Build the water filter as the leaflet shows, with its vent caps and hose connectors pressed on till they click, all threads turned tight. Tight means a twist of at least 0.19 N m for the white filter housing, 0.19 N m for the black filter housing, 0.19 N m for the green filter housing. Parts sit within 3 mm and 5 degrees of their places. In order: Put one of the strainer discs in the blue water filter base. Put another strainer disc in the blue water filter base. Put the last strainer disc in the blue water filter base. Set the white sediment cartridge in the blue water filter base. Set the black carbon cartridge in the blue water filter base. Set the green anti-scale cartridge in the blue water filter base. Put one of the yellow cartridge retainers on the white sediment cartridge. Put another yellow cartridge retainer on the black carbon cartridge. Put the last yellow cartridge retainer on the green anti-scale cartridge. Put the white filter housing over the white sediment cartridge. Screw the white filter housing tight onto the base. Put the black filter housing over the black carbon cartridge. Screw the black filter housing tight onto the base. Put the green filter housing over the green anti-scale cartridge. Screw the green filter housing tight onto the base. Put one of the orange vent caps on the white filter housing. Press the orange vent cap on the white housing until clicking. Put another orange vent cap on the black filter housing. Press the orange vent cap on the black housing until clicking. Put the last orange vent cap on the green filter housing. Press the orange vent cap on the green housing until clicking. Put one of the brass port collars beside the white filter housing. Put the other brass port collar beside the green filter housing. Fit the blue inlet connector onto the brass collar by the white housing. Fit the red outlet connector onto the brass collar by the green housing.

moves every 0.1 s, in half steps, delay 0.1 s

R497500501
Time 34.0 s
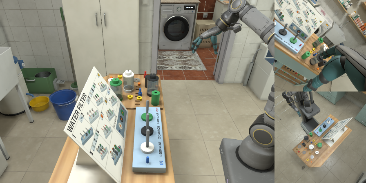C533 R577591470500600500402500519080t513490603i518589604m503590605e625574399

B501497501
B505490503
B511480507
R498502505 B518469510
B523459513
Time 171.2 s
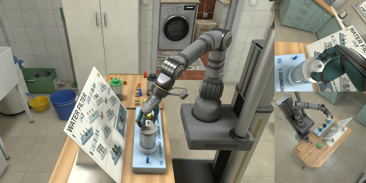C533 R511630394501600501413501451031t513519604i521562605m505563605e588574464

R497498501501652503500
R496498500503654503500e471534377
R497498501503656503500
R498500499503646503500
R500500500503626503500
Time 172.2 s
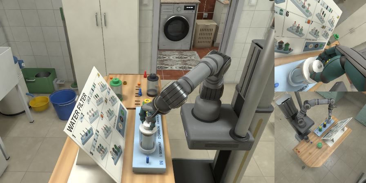C533 R510630393500600501451500587031t513518604i520561605m505562605e576588431

hold
hold
R499500502501498498500t501509498i499495499m500495498
R499500502500494500500t500502500i500499500m500499500
R501500503500474500500t500499500i500501500m500501500
R500500504499450502500t500498500i500501500m500501500
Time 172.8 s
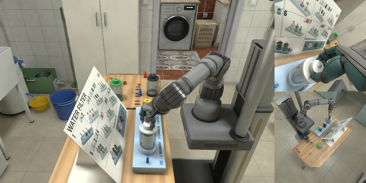C533 R510630393501600501452500588032t513518604i520562605m505562605e576588431

R500498504500416500500t500498500i500502500m500502500
R500498504500388500500t500498500i500502500m500502500
R500498504500368500500t500498500m500502500
R501500503498356499500m500501500
R501500503498352499500
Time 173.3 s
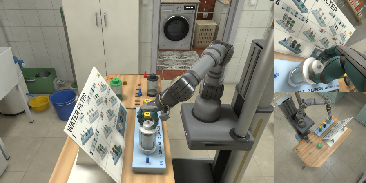C533 R510630393500600501415500553038t514514605i521565605m504565605e582579444

R501500503498352499500t500499500
R499498502499356502500t499499500
R499496502499362502500m501500500
R497496503497368501500
R497496503497372501500
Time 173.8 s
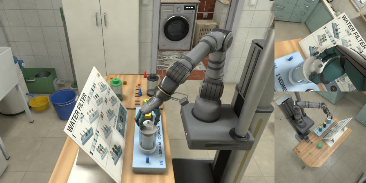C533 R511630394501600501408502461039t513513605i521565605m505565605e587574462

R495496502497372501500
R496496500497364503500
R496496498495356502500
R497496497493350501500e423534414
R497496497494348499500
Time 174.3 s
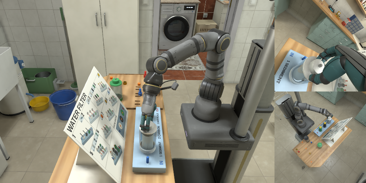C533 R511630394501600502468503405040t513513605i521565605m505566605e583575459

R499496497496348500500
R500498500496356498500t500505500i499495500m500495500
R501500503498376499500
R500502504499414497500t500503500i499499500m500499500
R500500504499470497500t501516497i499494499m500495498
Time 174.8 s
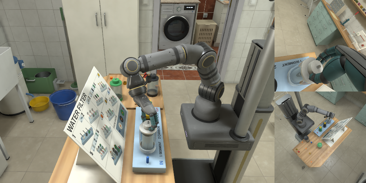C533 R510630393499600500559501419034t513515605i520562605m505562605e564586444

R501500503500528500500t502531489i499486496m499488495
R501498503500582500500t503538483i498481494m499483493
R502498501500618500500t503534486i498482495m499484494
R502498501500640500500t503532487i498482495
R502498501500648500500t503528490i499485496m500487496
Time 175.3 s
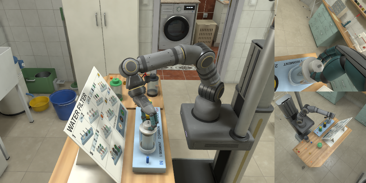C533 R510630394500600501548501412029t513519604i519561605m505561604e567583446

R501500503500652500500t502522494i499489498m501490498
R501500503499650502500t501515496i499492499m501494499
R501500503497644501500t501510498i499495499m500495499
R499500502497638503500t502507499i499496499m500496499
R500500500497632503500t502504499i499496499m500497499
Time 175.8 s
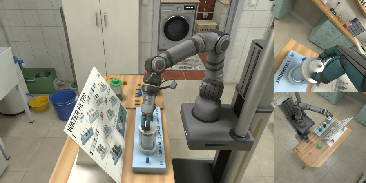C533 R511630394501600502456502410031t511519604i520562605m505562605e584575460

R498500499498632504500t502506499i499494499m500495499
R498500499498636504500t502512498i499491499m500492499
R497498501500642504500t503521495i499487498m499488497
R497498501500648504500t504529490i498483496m499485495
R497500501500650504500t504526491i498485496m499486495e478526393
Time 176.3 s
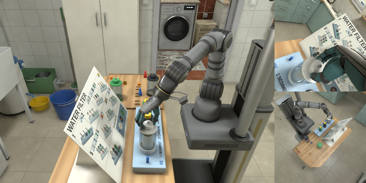C533 R511630394502600501403502476031t512518604i520562605m505562605e587574460

R497500501500652504500t503521494i498489497m500490497
R499500502502650505500t502516496i499492498m500493498
R499498502503636503500t501508499i500497500m500497500
R501500503503614503500t500501500i500501500m500501500
R501500503502564501500t501500500i500501500m500501500
